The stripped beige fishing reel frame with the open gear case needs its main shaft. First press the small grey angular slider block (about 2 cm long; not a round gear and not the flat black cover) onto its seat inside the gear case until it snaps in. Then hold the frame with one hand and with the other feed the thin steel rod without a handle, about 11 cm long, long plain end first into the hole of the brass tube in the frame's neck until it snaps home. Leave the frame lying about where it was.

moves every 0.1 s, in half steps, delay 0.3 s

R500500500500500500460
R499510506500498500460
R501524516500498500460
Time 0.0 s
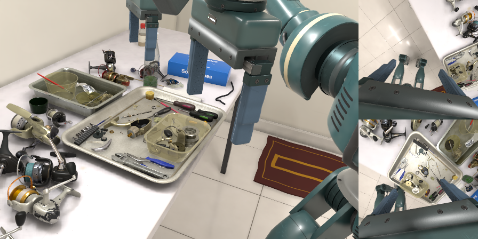C531 R486570438500600500461500592110e547521483 L519552340500600501461499592110e573510289

R501546531500496500460
R500566542500492500460
R500580553500490500460
R502588558500490500460e515594540
R503588556500490500460e522564530
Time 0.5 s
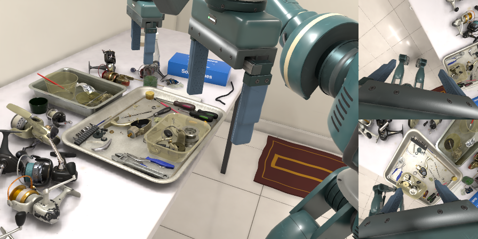C531 R486577443500600500459500591078e547525486 L519552340500600501461499592110e573510289

R502586554500490500465e526516516
R501584555502492501500
R504588559500492500500
R504588559500490500500
R502580554500490500500
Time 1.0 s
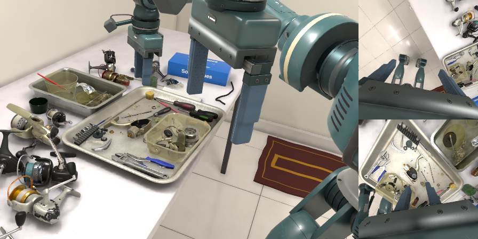C531 R487599457500600500450500587033e552541494 L519552340500600501461499592110e573510289

R501566545
R501548531500496500500
R501528518
R500512509502498501500
hold
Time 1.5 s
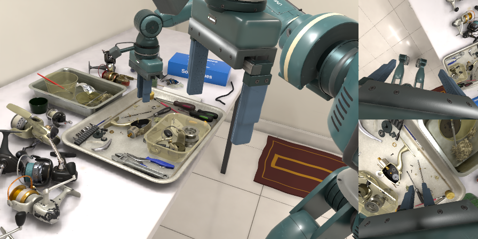C531 R488620471500600499444501583020e554539495 L519552340500600501461499592110e573510289

hold
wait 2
R494514499500500500493
R489530499
R487540499
R487536499
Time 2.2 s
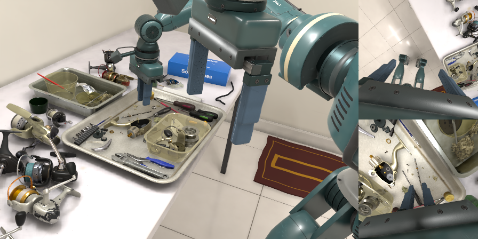C531 R488622472500600500443500582020e554540495 L519552340500600501461499592110e573510289

R492530498
R496524500
R499520502
R500516500
R500510500
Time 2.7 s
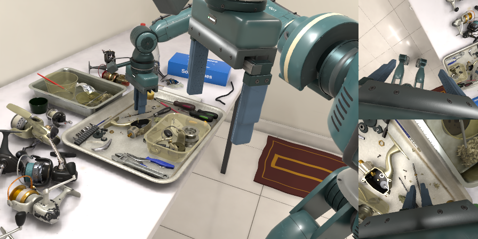C531 R485630472500600500443500582013e551547495 L519552340500600501461499592110e573510289

hold
hold
R501508498498498499487
hold
hold
hold
